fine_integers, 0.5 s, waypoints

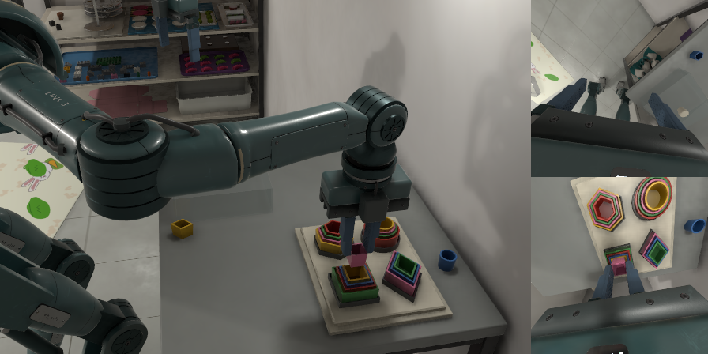R 363 -617 99, -1 -1 -100, 86 -51 0, 23. L 466 -5 188, 0 0 -100, 0 -100 0, 110. Base. Camera -98 -948 612, 53 62 -58, 76 -65 0
36336,-61678,9872,27278,15513,-125,2296,46568,-512,18752,31412,2,-1,11000,0,0,0

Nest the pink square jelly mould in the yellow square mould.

35774,-62319,9716,27225,15618,-122,1913,46571,-503,18748,31416,2,2,11000,-7,4,0
